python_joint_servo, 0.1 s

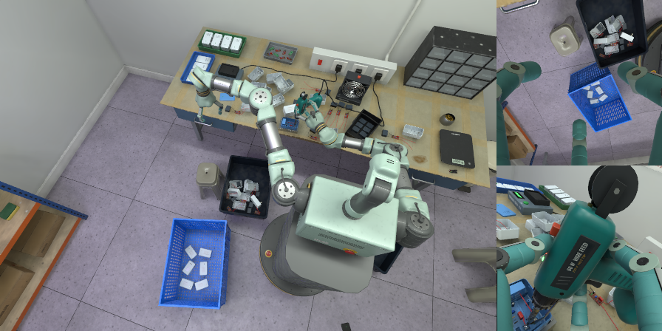R joints 72 0 -101 81 -15 -47 -143, 604 249 187, 70 71 -7, 70 -70 -15, 55, tips 0 -38 146, 21 18 150, -34 20 151. L joints 102 26 90 62 -66 -110 55, 392 685 235, 0 0 -100, 29 -96 0, 88, tips 0 52 147, 45 -26 147, -45 -26 147. Torso joints 354. Base. Camera -267 236 1275, 39 15 -91, 31 -95 -2
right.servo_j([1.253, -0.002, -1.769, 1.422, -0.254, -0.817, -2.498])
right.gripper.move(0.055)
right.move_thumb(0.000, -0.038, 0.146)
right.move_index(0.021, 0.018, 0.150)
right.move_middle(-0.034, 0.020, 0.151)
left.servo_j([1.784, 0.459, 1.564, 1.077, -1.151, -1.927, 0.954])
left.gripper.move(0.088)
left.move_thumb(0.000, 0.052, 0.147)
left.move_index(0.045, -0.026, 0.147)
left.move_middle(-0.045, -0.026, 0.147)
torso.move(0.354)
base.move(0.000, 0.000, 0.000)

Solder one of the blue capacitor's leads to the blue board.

right.servo_j([1.254, -0.002, -1.771, 1.422, -0.256, -0.816, -2.500])
right.gripper.move(0.040)
right.move_thumb(0.000, -0.024, 0.143)
right.move_index(0.011, 0.004, 0.146)
right.move_middle(-0.018, 0.010, 0.147)
left.gripper.move(0.089)
